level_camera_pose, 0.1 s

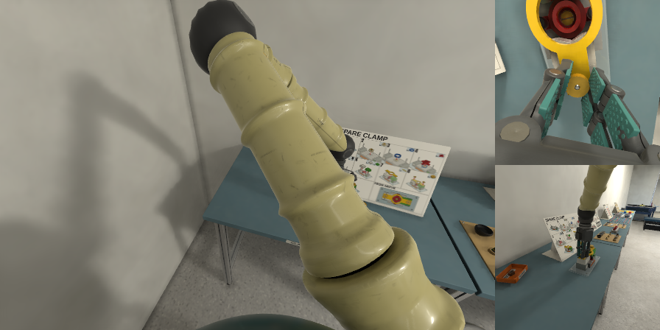R 301 590 540, 0 100 1, -70 0 -71, 24. Base. Camera 698, 0 63 78, 100 0 0
R575648385500600501430500429024 B500500500

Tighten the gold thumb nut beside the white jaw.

R575647385500600501431500427010
